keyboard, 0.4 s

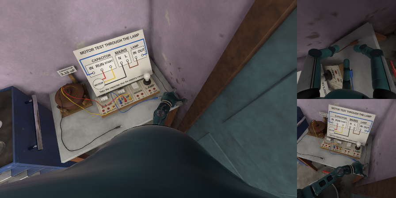R 147 765 452, 26 72 65, -44 68 -58, 43, tips 0 -30 152, 26 15 153, -26 15 153. Camera 818, 0 87 49, 100 0 0

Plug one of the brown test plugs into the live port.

> d13 f9 w1 k3 q4 l5
